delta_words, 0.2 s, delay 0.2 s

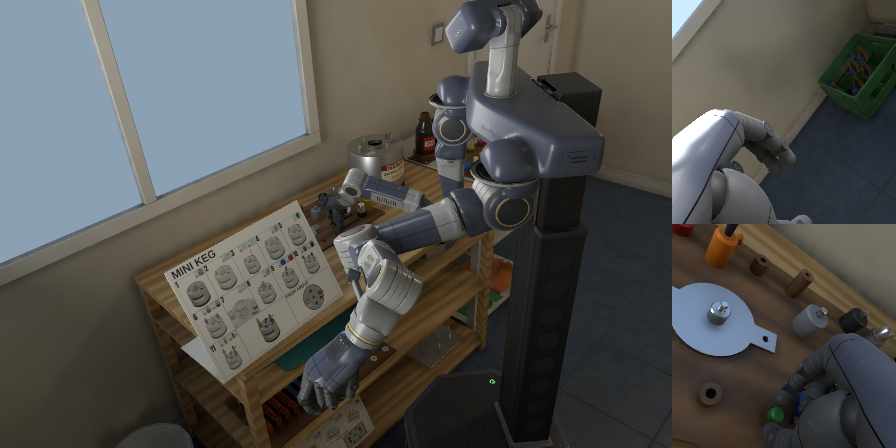R -79 948 1528, 0 100 0, -54 0 84, 7, tips 15 31 124, 16 62 126, 6 44 74, -10 40 66, -21 39 60. L -66 721 621, 0 100 0, 93 0 37, 45, tips 15 -17 124, 24 -76 126, 7 -77 125, -10 -40 66, -21 -39 60. Base. Camera 979, -4 52 85, 100 8 0

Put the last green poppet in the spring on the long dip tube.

R close 7t500505500i501494500m500500500r500500500l500500500 L right 0 close 1t500500500i500500500r500500499l500500500 B500500500
